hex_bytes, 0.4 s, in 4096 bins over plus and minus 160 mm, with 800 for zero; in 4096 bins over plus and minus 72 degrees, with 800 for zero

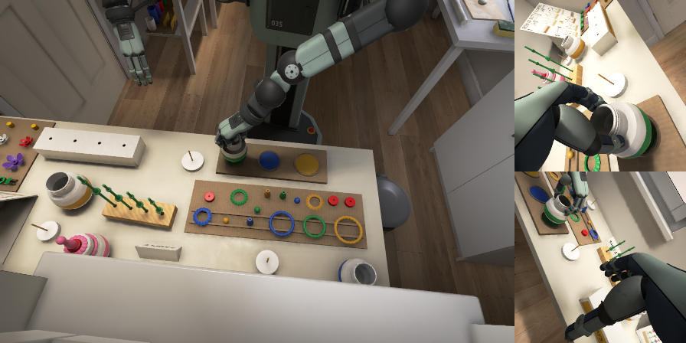R -294 515 587, 0 100 0, 31 -1 -95, 81, tips 13 -10 103, 18 89 104, 3 90 105, -11 90 102. L -57 626 429, -1 100 1, 96 1 28, 38, tips 13 -11 105, 20 -62 105, 5 -62 105, -8 -36 47. Base. Camera 1478, 2 88 47, 100 -2 0

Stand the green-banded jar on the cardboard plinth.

8008008008008008000008008008008008008008008008008008008007F680890B8008008008F67F191683381377381D801781826800800800800800800
